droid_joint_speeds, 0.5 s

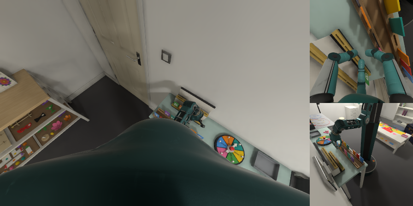R joints 30 9 90 -37 -79 -115, 388 -257 927, 4 -3 -100, 7 100 -3, 23, tips 0 -20 153, 17 10 153, -17 10 153. Torso joints 842. Base. Camera 93 5 1717, 46 4 -88, 9 -100 0

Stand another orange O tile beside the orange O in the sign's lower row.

[0.39, -0.24, 0.29, 0.18, 0.21, -0.34, 0.85, 0.000, 0.000, 0.000, 0.000, 0.000, 0.000, 0.000, 0.000, 0.000, 0.000, 0.000, 0.000, 0.000]
